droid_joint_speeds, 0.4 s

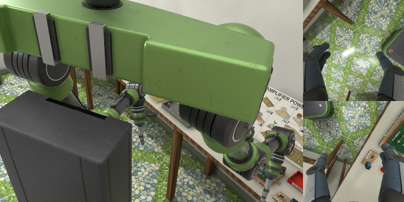R joints 23 31 47 -16 -115 -25, 523 -436 148, 0 0 -100, 100 0 0, 126, tips 0 -75 146, 12 74 147, -12 74 147. L joints -3 17 77 19 -112 27, 578 159 185, 31 -3 -95, -88 -39 -27, 115, tips 0 67 146, 12 -65 146, -12 -65 146. Torso joints 839. Base. Camera -373 -267 1101, 76 31 -58, 40 -91 4

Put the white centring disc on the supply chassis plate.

[0.00, 0.00, -0.01, 0.00, 0.00, 0.00, 0.00, 0.000, 0.000, 0.000, 0.000, 0.000, 0.000, 0.000, 0.000, 0.000, 0.00, 0.00, 0.00, 0.00, 0.00, 0.00, 0.09, 0.000, 0.000, 0.000, 0.000, 0.000, 0.000, 0.000, 0.000, 0.000, 0.000, 0.098, 0.097, -0.069]
